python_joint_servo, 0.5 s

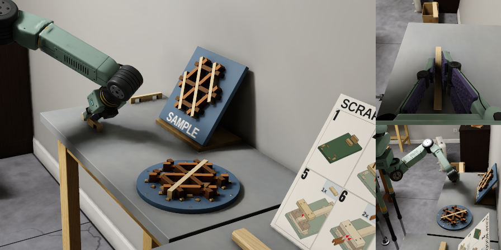R joints -32 115 106 107 98 114 -146, 722 44 35, 14 79 -60, 98 -17 0, 11. Torso joints 580. Base. Camera -141 -1169 609, 67 64 -38, 71 -71 4
arm.servo_j([-0.567, 2.011, 1.858, 1.862, 1.705, 1.982, -2.545])
arm.gripper.move(0.011)
torso.move(0.580)
base.move(0.000, 0.000, 0.000)

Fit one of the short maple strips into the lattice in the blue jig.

arm.servo_j([-0.577, 2.077, 1.790, 1.859, 1.660, 2.005, -2.489])
arm.gripper.move(0.000)
